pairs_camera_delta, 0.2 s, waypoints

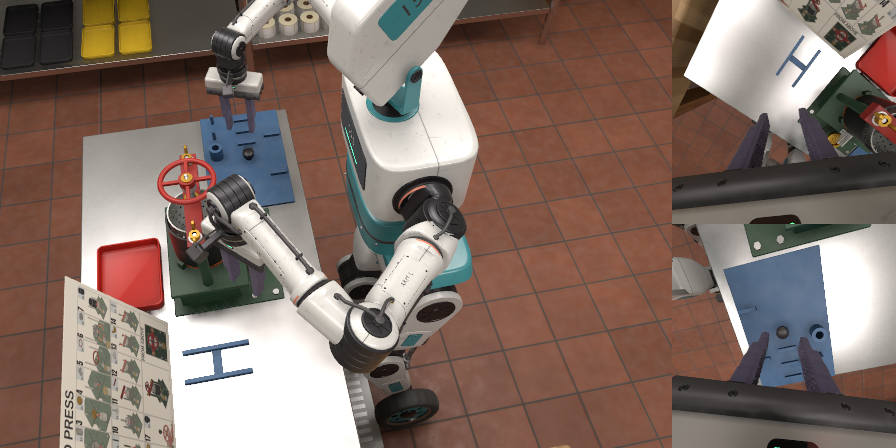R -241 -250 1705, -1 58 82, -99 -14 9, 46. L -169 108 1271, -1 58 82, -83 -46 31, 47. Base. Camera 1409, 1 -57 -82

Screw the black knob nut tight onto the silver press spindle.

R: position x=+3 y=+12 z=+49 rotation rx=+0.0 ry=-1.7 rz=-2.5 | L: position x=+0 y=+0 z=+0 rotation rx=-0.1 ry=+0.1 rz=+0.0
